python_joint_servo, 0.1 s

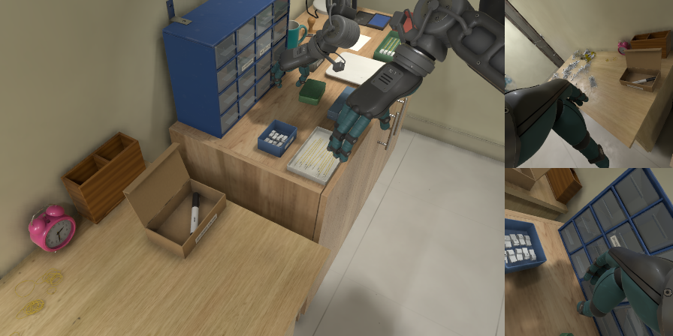R joints -18 100 -39 133 6 -71 109, 290 -488 113, -11 -31 -94, 85 -52 7, 40, tips 15 20 124, 24 74 125, 7 74 125, -10 40 66. L joints 79 18 -84 114 44 -98 90, 457 -47 315, 0 0 -100, -100 0 0, 96, tips 15 12 123, 21 -106 124, 4 -106 125, -13 -107 122. Torso joints 441. Base. Camera 892 315 786, -35 -60 -72, -86 51 -1
right.servo_j([-0.314, 1.737, -0.676, 2.321, 0.110, -1.232, 1.898])
right.gripper.move(0.040)
right.move_thumb(0.015, 0.020, 0.124)
right.move_index(0.024, 0.074, 0.125)
right.move_middle(0.007, 0.074, 0.125)
right.move_ring(-0.010, 0.040, 0.066)
left.servo_j([1.380, 0.312, -1.472, 1.987, 0.772, -1.711, 1.574])
left.gripper.move(0.096)
left.move_thumb(0.015, 0.012, 0.123)
left.move_index(0.021, -0.106, 0.124)
left.move_middle(0.004, -0.106, 0.125)
left.move_ring(-0.013, -0.107, 0.122)
torso.move(0.441)
base.move(0.000, 0.000, 0.000)

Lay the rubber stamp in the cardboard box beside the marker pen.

right.servo_j([-0.314, 1.735, -0.675, 2.321, 0.111, -1.235, 1.895])
right.move_middle(0.007, 0.075, 0.125)
right.move_ring(-0.010, 0.041, 0.065)
left.servo_j([1.380, 0.313, -1.472, 1.988, 0.771, -1.710, 1.575])
base.move(-0.004, 0.009, -0.111)
